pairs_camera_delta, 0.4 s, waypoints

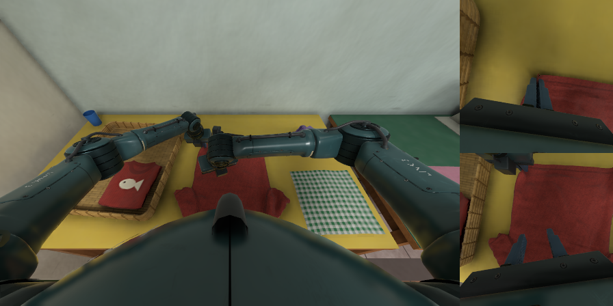R -50 53 562, -14 30 94, 94 -26 22, 42. L -130 -39 769, 8 37 93, 100 -2 -8, 3. Base. Head 0 50. Camera 589, 0 -64 -77

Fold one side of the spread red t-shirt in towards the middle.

R: position x=-68 y=+34 z=-16 rotation rx=+2.8 ry=-3.9 rz=-2.8 | L: position x=+0 y=+0 z=+0 rotation rx=+0.0 ry=-0.1 rz=+0.0 grip=-3 | base forward=+0 left=+0 turn_left=+0.0
